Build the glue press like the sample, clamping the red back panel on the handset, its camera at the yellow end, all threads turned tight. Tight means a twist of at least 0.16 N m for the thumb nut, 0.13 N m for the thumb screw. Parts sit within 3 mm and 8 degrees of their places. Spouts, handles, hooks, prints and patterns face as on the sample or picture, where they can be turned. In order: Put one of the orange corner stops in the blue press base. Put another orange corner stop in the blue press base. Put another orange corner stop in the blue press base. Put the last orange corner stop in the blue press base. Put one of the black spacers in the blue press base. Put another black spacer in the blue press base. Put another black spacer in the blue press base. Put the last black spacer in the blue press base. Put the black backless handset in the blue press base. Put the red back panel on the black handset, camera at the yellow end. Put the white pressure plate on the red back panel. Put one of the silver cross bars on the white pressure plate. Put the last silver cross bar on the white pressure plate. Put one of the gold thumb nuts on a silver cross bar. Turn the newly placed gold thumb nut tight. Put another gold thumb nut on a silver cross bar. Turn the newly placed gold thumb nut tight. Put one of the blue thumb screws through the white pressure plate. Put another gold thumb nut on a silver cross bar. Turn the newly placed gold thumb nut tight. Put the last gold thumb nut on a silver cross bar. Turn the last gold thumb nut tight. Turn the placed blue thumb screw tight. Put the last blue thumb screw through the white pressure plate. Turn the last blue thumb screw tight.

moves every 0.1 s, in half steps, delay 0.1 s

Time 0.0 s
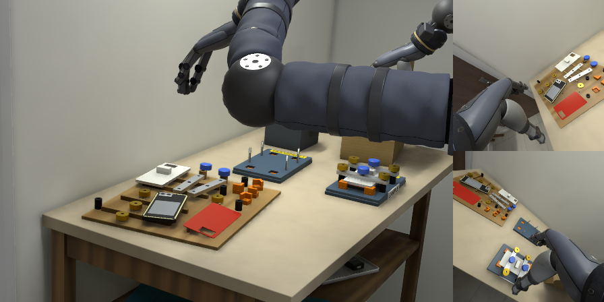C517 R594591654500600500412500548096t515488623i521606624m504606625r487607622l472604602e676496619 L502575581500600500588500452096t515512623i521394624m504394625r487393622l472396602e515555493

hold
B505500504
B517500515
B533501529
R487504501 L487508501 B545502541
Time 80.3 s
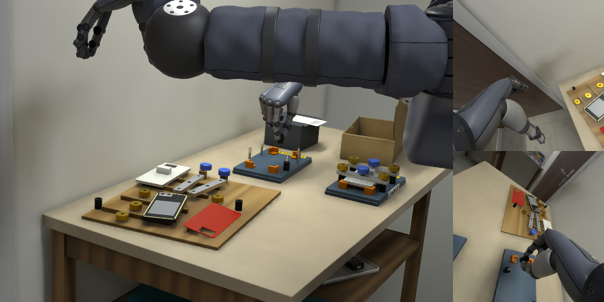C517 R543621688500600499425499434003t515533624i517557626m506545563r490543556l478542551e610579648 L461558566500600500595500470096t515512623i521394624m504394625r487393622l472396602e490538483

R555516574502526499500
R546520559502522499500
R527524537502514499500t504512496i501489496m500500499
R515522519502508499500
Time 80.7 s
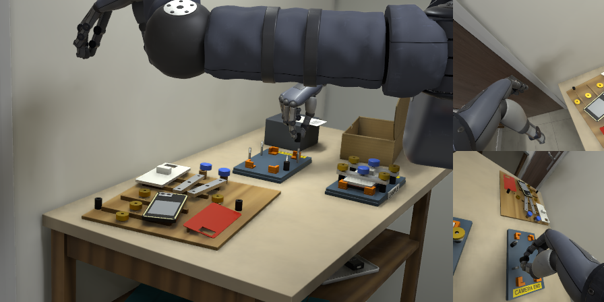C517 R553626701500600500415500447003t515533624i517557626m506545563r490543556l478542551e611576650 L461558567500600500595500470096t515512623i521394624m504394625r487393622l472396602e490538483

R507516510502504499500
R505510504500502500500
R501504502500502500500
hold
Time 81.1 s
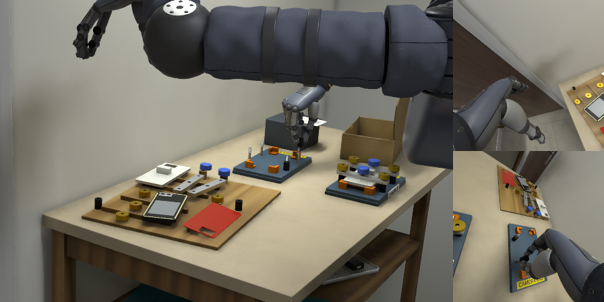C517 R554628702500600500414500450003t517533624i516557626m506545562r490543556l478542551e611577650 L461558566500600500595500470096t515512623i521394624m504394625r487393622l472396602e490538483

hold
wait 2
R499500498501500502500
R497500499501498504500
R497502499
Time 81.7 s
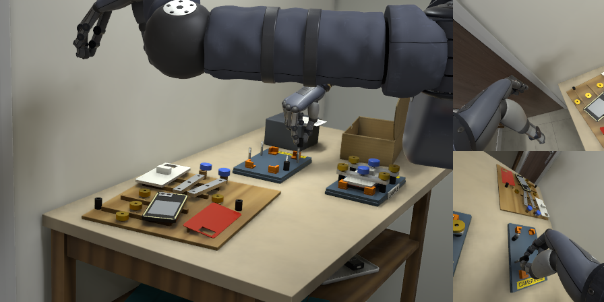C517 R554628702499600500414500450003t517533624i516557626m506545562r490543556l478542551e611577650 L461558566500600500595500470096t515512623i521394624m504394625r487393622l472396602e490538483

R497504499
R499508498
R500510500t501512496
R502514499
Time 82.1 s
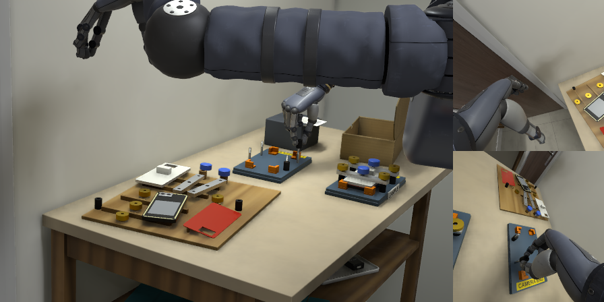C517 R553630702498600500414499449003t517533624i516557626m506545562r490543556l478542551e610577649 L461558566500600500595500470096t515512623i521394624m504394625r487393622l472396602e490538483

R500518500
R500522500
R500524500
R502524499
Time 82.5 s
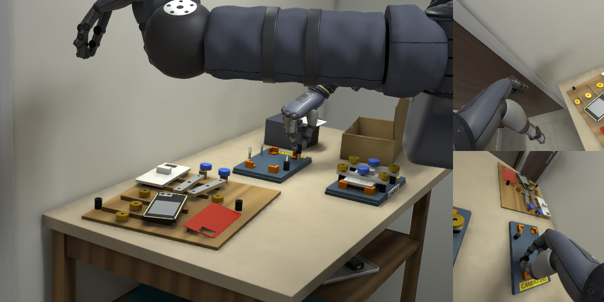C517 R553634702498600500414498449003t516533624i516557626m506545562r490543556l478542551e608578649 L461558566500600500595500470096t515512623i521394624m504394625r487393622l472396602e490538483

R500522500
R500518500
R500512500
hold
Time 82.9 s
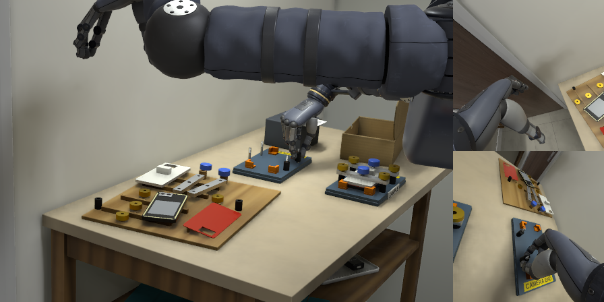C517 R553638702498600500414498449003t516533624i516557626m506545562r490543556l478542551e607579649 L461558566500600500595500470096t515512623i521394624m504394625r487393622l472396602e490538483

hold
hold
Rt501506498i501494498
R500500500t501500500i500499500
Rt500499500i500501500
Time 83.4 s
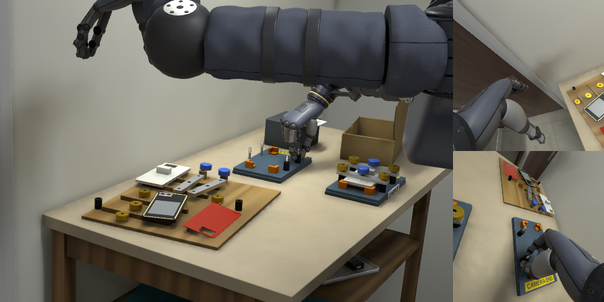C517 R553639702498600500414499449004t516532624i516557626m506545562r490543556l478542551e607579649 L461558566500600500595500470096t515512623i521394624m504394625r487393622l472396602e490538483

Rt500497500i500503500
Rt500497500i500504500
Rt500493500i499509499m500500502r500499502l500499501
Rt500496500m500499507r501496504l501498505
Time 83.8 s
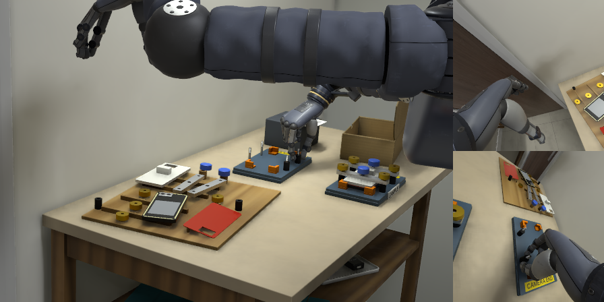C517 R553639702498600500414499449009t516529624i516561626m506545562r490543556l478541551e606579649 L461558566500600500595500470096t515512623i521394624m504394625r487393622l472396602e490538483

Rt499499500m500499505r500499505l500499504
Rt499501500i499501500m500498505r500499503l501498504
Rm500498504r500501505l501499504
R499482498l501500504
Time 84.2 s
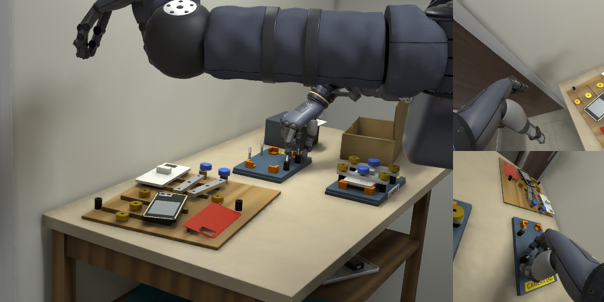C517 R553639702498600500414499449014t515526624i515568625m506543569r490541561l478539556e606579649 L461558566500600500595500470096t515512623i521394624m504394625r487393622l472396602e490538483

R499454498m500500502
R495436484501504502500m500501502r500500502
R482436457500512500500l500500501
R470450429500516500500r500499501
